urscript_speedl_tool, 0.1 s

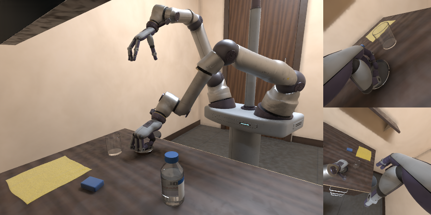R -82 -43 918, 0 100 0, -83 0 -56, 106, tips 16 -12 136, 28 115 137, 6 116 138, -18 116 134. L -99 356 688, -10 99 -8, 76 13 64, 0, tips 17 -42 113, 24 -59 114, 6 -33 88, -11 -29 79. Camera 352, -1 23 97, 100 5 0

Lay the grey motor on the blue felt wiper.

speedl(in_tool([0.000, 0.000, 0.000, 0.00, 0.00, 0.00]), a=5) # right
rq_move(0) # right
set_thumb([0.000, 0.000, 0.000]) # right
set_index([0.000, 0.000, 0.000]) # right
set_middle([0.000, 0.000, 0.000]) # right
set_ring([0.000, 0.000, 0.000]) # right
speedl(in_tool([0.000, -0.004, -0.030, 0.00, 0.00, 0.00]), a=5) # left
rq_move(255) # left
set_thumb([0.000, 0.000, 0.000]) # left
set_index([0.000, 0.000, 0.000]) # left
set_middle([0.000, 0.000, 0.000]) # left
set_ring([0.000, 0.000, 0.000]) # left
